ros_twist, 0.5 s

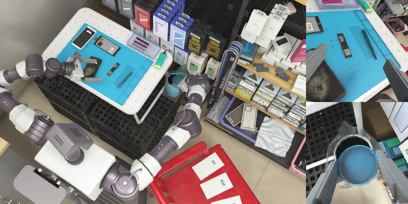R 706 -81 669, 13 59 -79, 99 -15 5, 65. L 471 247 831, 61 -56 -56, -61 -78 11, 104. Camera -63 -432 2473, 31 20 -93, 54 -84 -1

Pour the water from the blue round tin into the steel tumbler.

right_twist: {linear: {x: 0.006, y: 0.000, z: 0.004}, angular: {x: -0.32, y: -0.06, z: 0.12}}
right_gripper: {position: 0.061}
left_twist: {linear: {x: 0.000, y: 0.000, z: 0.000}, angular: {x: 0.00, y: 0.00, z: 0.00}}
left_gripper: {position: 0.104}
